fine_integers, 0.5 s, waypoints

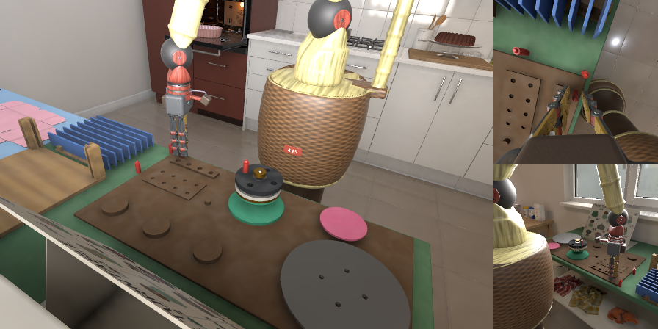R 365 -312 44, 0 0 -100, -96 -29 0, 26. Camera 998 178 483, -78 -33 -53, -43 90 7
36543,-31208,4366,-25181,18719,29,2589

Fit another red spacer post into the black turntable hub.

36489,-31164,4411,-25182,18718,29,790
